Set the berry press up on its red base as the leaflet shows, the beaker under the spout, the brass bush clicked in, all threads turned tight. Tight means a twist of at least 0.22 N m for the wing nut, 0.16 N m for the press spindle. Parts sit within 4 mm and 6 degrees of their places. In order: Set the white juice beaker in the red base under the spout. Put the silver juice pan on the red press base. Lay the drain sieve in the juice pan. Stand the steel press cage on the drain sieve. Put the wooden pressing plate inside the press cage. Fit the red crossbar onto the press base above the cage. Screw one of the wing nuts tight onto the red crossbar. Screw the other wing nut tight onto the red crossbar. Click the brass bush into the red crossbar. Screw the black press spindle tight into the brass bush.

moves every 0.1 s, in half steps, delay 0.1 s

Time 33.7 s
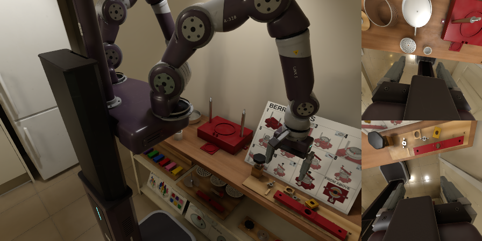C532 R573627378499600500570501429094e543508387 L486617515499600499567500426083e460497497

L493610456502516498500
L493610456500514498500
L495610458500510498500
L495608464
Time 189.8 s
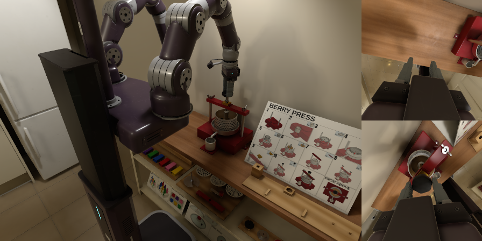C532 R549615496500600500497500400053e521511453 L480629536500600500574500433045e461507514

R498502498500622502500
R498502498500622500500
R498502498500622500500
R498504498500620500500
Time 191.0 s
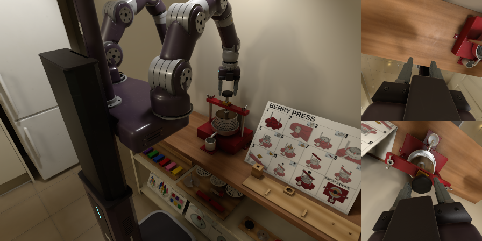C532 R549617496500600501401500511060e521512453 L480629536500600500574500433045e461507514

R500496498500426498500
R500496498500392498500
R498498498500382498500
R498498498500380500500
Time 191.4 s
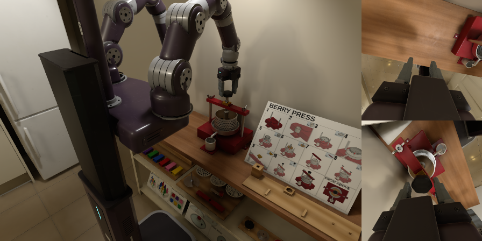C532 R549616496500600500411500455060e521512453 L480629536500600500574500433045e461507513

R498498498500380500500
R500496498500380498500
R500496498500380498500
R498498498500382500500
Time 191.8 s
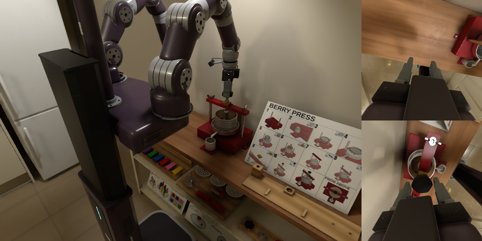C532 R549616496500600501479501402060e521511453 L480629536500600500574500433045e461507513

R498498498500382500500
R500498498500380498500
R500496498500380498500
R498496498500380498500
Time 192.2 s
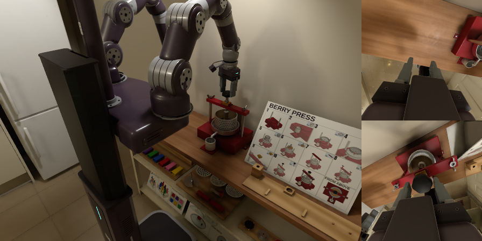C532 R549616496500600501562501421060e521511453 L480629536500600500574500433045e461507514

R498498498500380498500
R500498496500382498500
R500498498500380498500
R500498498500380498500
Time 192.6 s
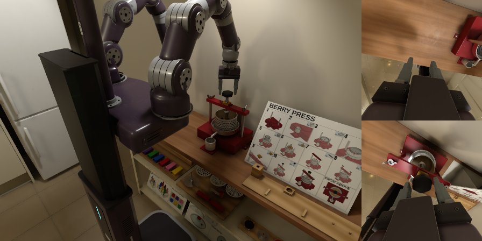C532 R549615496500600501600500498060e520511453 L480629536500600500574500433045e461507513

R498498498500382498500
R498496498500380498500
R498496498500380498500
R500496498500380498500
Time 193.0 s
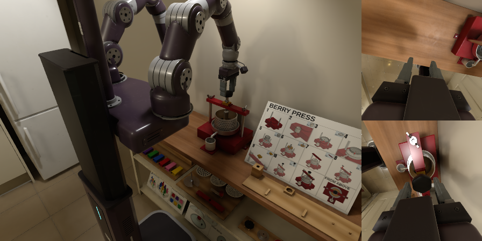C532 R548615496500600501564500577060e520511453 L480629536500600500574500433045e461507514

R500498498500382498500
R500498498500380498500
R498498496500380498500
R498496498500408500500
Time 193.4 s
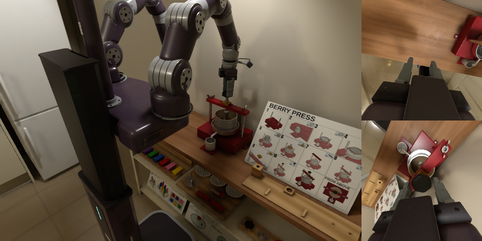C532 R549615496500600500481500598060e520511453 L480629536500600500574500433045e461507514

R498498498500454500500
hold
hold
hold
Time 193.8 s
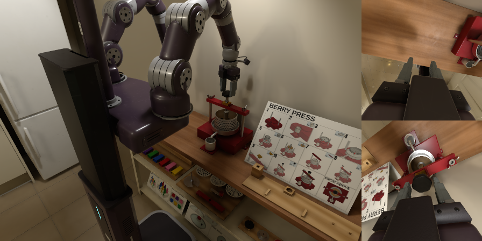C532 R548615496500600500451500587060e520511453 L480629536500600500574500433045e461507514

R500498498500502500497
R500498498500500500496
R498498498500500500500
R498498498500500500497
hold
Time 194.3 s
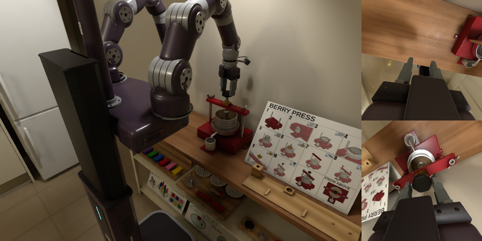C532 R549615496500600500452500588056e520511453 L480629536500600500574500433045e461507514

R500498498500500500497
hold
hold
hold
hold
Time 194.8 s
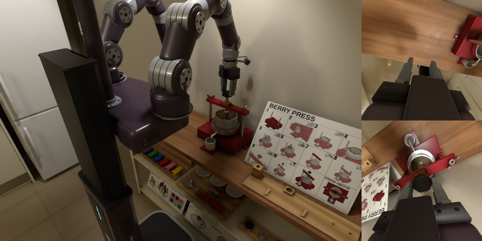C532 R549615496500600500452500588051e520511453 L480629536500600500574500433045e461507514

R498500498502500500496
R498500498502500500509
R498502498500528500500
R498504498500574500500
R498506498500608502500
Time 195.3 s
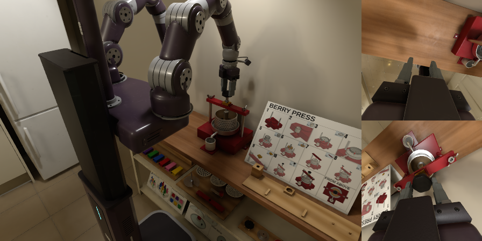C532 R549615496500600500466500594052e520511453 L480629536500600500574500433045e461507514

R498506498500618502500
R498504498500620502509
R498504498500622502500
R500504498500622502500
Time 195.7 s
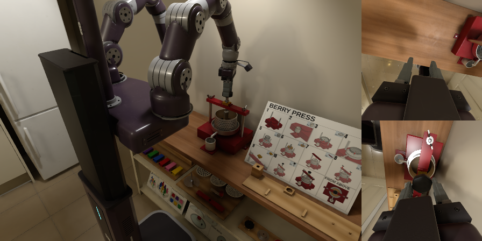C532 R549615496500600501549499587052e520511453 L480629536500600500574500433045e461507514

R500502498500620502500
R498502498500620502500
R498502498500620502500
R498502498500622502500
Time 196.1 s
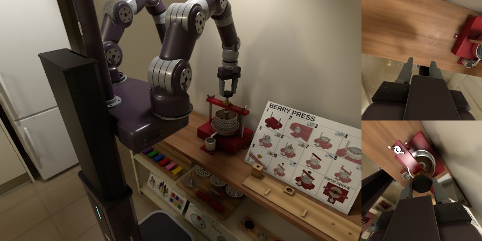C532 R549616496500600501598500517052e521511453 L480629536500600500574500433045e461507514

R498502498500620502500
R498502498500620502500
R498502498500620502500
R498504498500622502500
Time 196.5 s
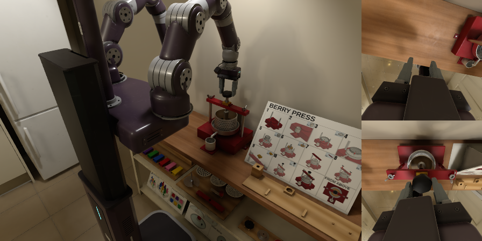C532 R549616496500600500576500435052e521512453 L480629536500600500574500433045e461507514

R498504498502620502500
R498502498502620502500
R498502498500622502509
R498502498500622502500
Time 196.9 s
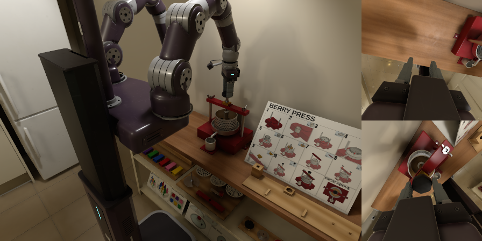C532 R549616496500600500497500400053e521512454 L480629536500600500574500433045e461507514

R498502498502620502500
R498502498502620500500
R498502498500620500500
R498502498500620502500
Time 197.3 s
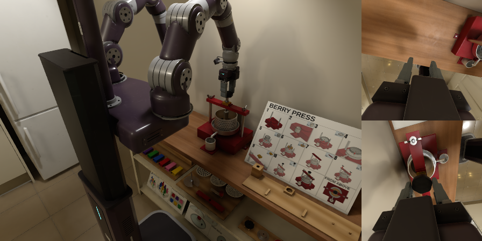C532 R549616496500600500421500439053e521512454 L480629536500600500574500433045e461507514

R498502498500620502500
R498502498500594502500
R498502498500548500500
R498502498500514500510
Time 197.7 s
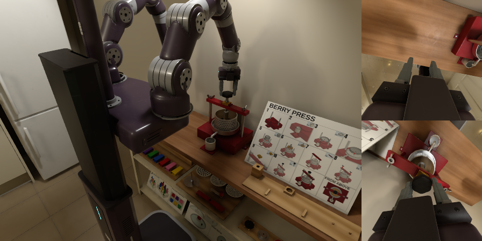C532 R549617496500600500400500509053e521512454 L480629536500600500574500433045e461507514

R498502498500502500507
hold
hold
R498496496500474500500
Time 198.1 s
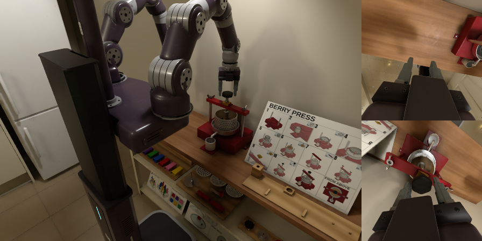C532 R549617496500600500401500511060e521512454 L480629536500600500574500433045e461507514

R498496496500430500500
R500496498500400498500
R500498498500390498500
R498498498500390500500
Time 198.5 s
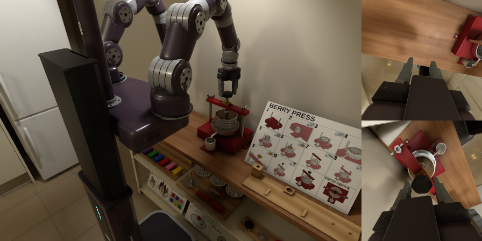C532 R549617496500600500409500459060e521512454 L480629536500600500574500433045e461507514

R498498498500390500500
R500496498500390500500
R500496498500390500500
R500496498500388498500
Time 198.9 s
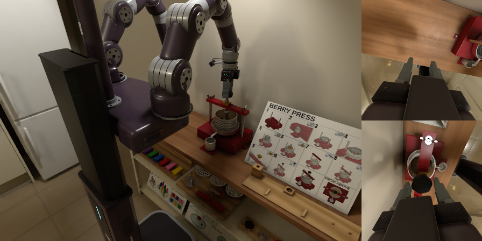C532 R549617496500600500468500405060e521512454 L480629536500600500574500433045e461507514

R498498498502388498500
R498498498500390500500
R500498498500390500500
R500498498500388498500
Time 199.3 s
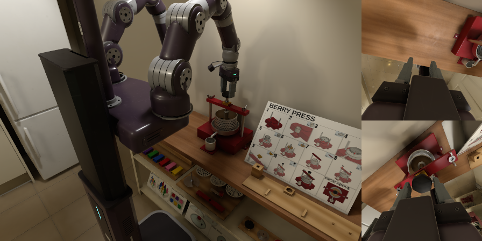C532 R548616496500600500548501412060e521512453 L480629536500600500574500433045e461507513

R498498498500388498500
R498496498500390498500
R500496498500390498500
R500496496500390498500
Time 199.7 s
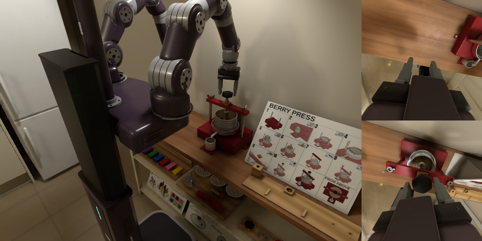C532 R549616496500600501597500476060e521512453 L480629536500600500574500433045e461507514

R498498498500390498500
R498498498500388500500
R500498498500388500500
R500496498500390498500
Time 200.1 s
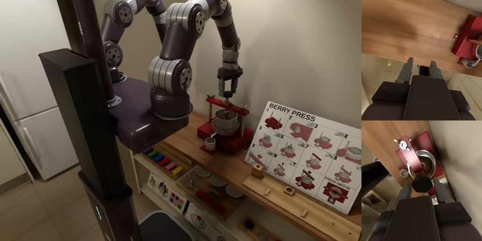C532 R548616496499600500584500555060e521512453 L480629536500600500574500433045e461507514

R498496498500390498500
R498498498500390498500
R500498498500390498500
R500498498502414498500
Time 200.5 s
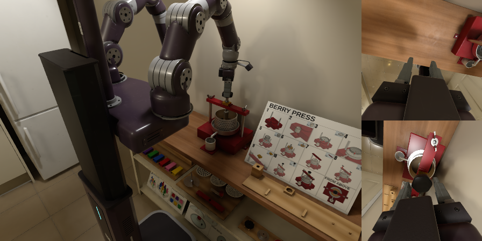C532 R549616496500600500517500598060e521512453 L480629536500600500574500433045e461507514

R498498498502458500500
R498498496500488500500
hold
hold
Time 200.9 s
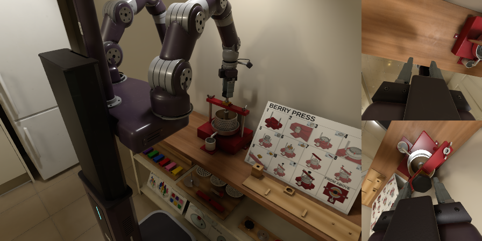C532 R549616496500600500487500599060e521511453 L480629536500600500574500433045e461507514

R500498498500502500497
hold
R498498498500500500497
hold
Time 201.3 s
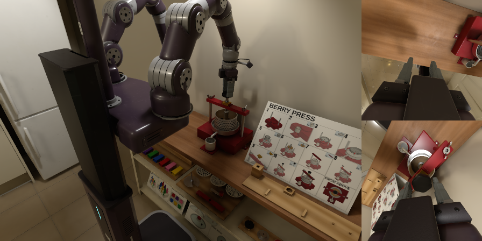C532 R549616496500600500488500599054e521511453 L480629536500600500574500433045e461507514

R498498498500500500497
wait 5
R500500498
hold
R500502498500526500500
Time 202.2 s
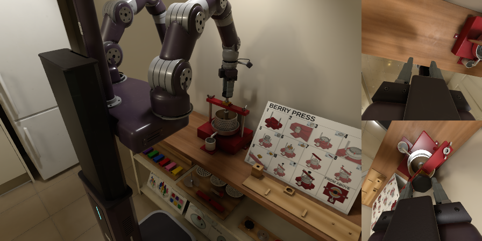C532 R548616496500600500488500599051e521511453 L480629536500600500574500433045e461507514

R500504498500574500500
R500506498500608500500
R498504498502620502500
R498504498502622502500
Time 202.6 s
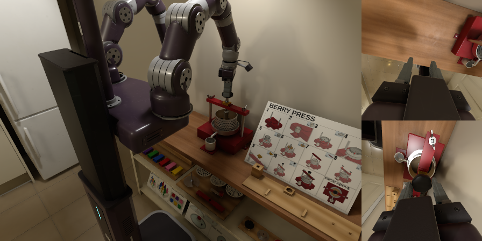C532 R549616496500600500543500590052e521512453 L480629536500600500574500433045e461507514

R498502498500622502500
R498502498498620502500
R498502498500622502500
R498502498500622502500
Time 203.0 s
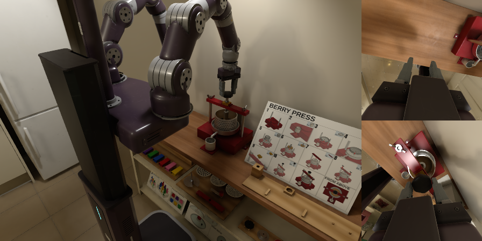C532 R549616496500600500597500523052e521512453 L480629536500600500574500433045e461507514

R498502498500620502500
R498504498500620502500
R498504498500622502500
R498502498500622502496
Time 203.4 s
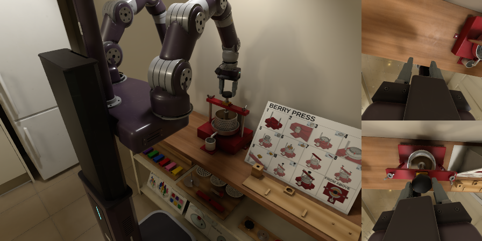C532 R549617496500600500579500439052e521512454 L480629536500600500574500433045e461507514

R498502498500622502509
R498504498500620502500
R498504498502622502500
R498502498502622502500
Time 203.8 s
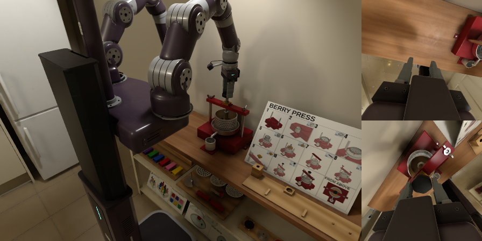C532 R549617496500600500502500400052e521512454 L480629536500600500574500433045e461507514

R498502498500622502500
R498502498500594500500
R498502498500546500500
hold
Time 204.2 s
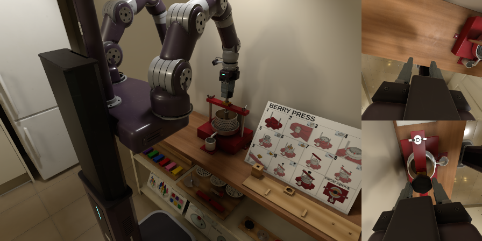C532 R549617496500600500433500425052e521512454 L480629536500600500574500433045e461507514

hold
R498502498500502500507
hold
hold
hold
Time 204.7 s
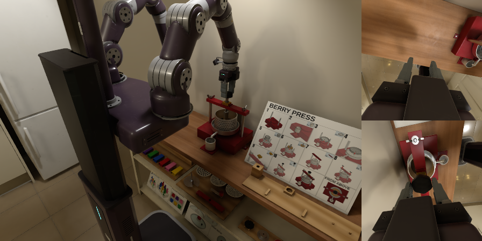C532 R549617496500600500431500427052e521512454 L480629536500600500574500433045e461507514

R498500498500510500500
R498500498500522500500
R498500498500528500500
R498500498500528500500
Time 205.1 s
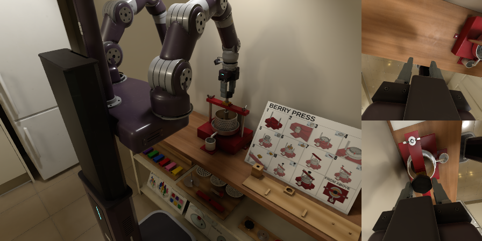C532 R549617496500600500424500435052e521512454 L480629536500600500574500433045e461507514

R498500498500528500500
R498500498500528500500
R498500498500528500500
R498500498502526502500
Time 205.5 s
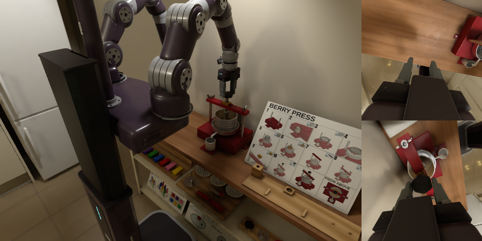C532 R549617496500600500413500451052e521512454 L480629536500600500574500433045e461507514

R498500498502520502500
R498500498500514500500
R500500496498512500500
R498498498500496500500
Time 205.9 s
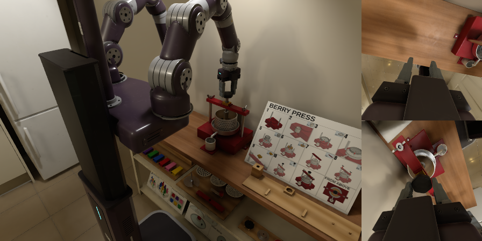C532 R549617496500600500407500462052e521512454 L480629536500600500574500433045e461507514

R498498498
hold
hold
hold
R498498498500498500511
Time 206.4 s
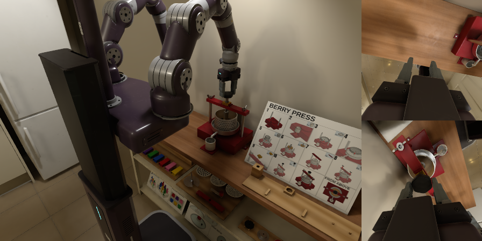C532 R549617496500600501408500460052e521512454 L480629536500600500574500433045e461507513

hold
R500498498
hold
hold
hold
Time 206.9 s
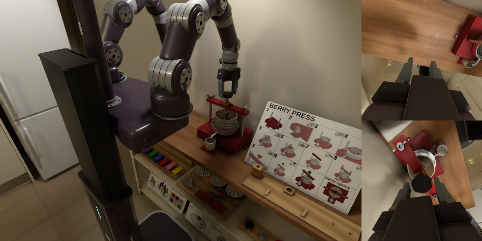C532 R549617496500600501409500459063e521512454 L480629536500600500574500433045e461507513

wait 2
R498498498502500500497
hold
R500498498500500500497
R500498498
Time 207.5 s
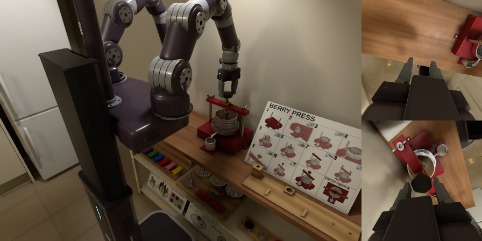C532 R548617496500600501409500459057e521512454 L480629536500600500574500433045e461507513

R498498498500500500497
hold
R498498498500500500497
hold
